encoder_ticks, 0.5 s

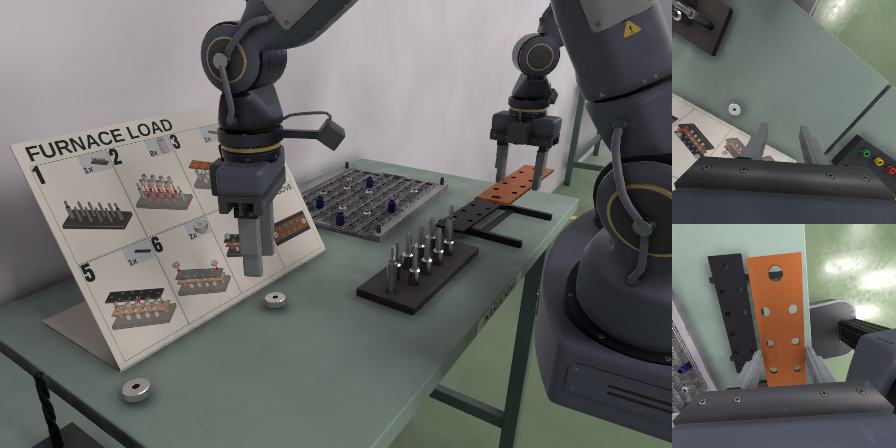R joints 19 8 12 137 -37 38 -60, 283 -259 112, 0 0 -100, -99 13 0, 58. L joints -21 30 -38 100 -2 51 12, 459 291 147, 0 0 -100, -40 92 0, 44. Torso joints 572. Base. Camera 100 716 418, 47 -79 -39, -86 -51 -1
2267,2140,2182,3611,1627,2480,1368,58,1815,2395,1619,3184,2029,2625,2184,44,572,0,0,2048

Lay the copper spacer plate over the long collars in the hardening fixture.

2026,2274,2276,3573,1597,2524,1718,48,1815,2394,1620,3184,2029,2625,2184,44,572,0,0,2048
